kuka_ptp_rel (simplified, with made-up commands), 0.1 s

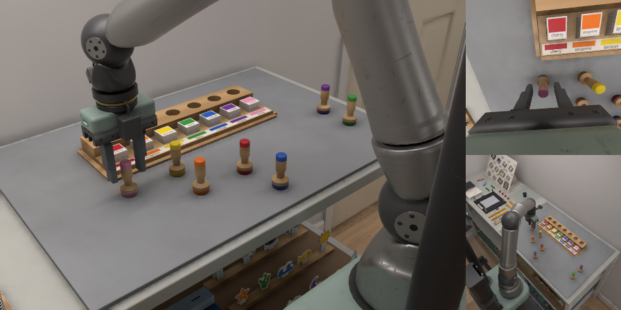R joints -22 17 11 106 -4 58 35, 441 244 919, 0 0 -100, 0 -100 0, 43. Torso joints 401. Camera -229 556 1371, 67 -54 -51, -64 -77 -1

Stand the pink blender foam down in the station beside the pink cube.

GRIP(9.2)
